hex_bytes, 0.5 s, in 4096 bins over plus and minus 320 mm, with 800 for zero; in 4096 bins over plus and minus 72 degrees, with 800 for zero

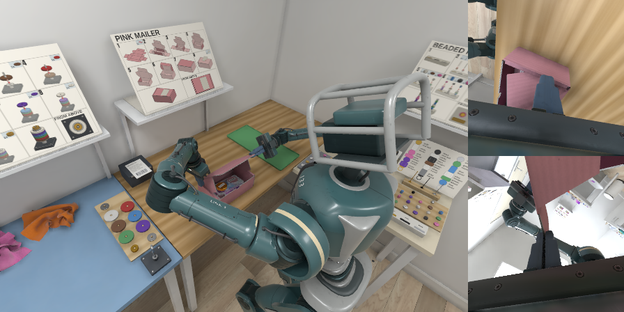R 117 658 791, -72 -1 -69, 47 74 -49, 2. L -100 733 680, 19 98 6, -78 11 61, 0. Base. Camera 1663, 3 65 76, 100 -5 0

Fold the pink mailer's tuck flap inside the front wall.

8448AF7F87FC7F6393FFF7A98388CB92E8C18A9FFE800800800
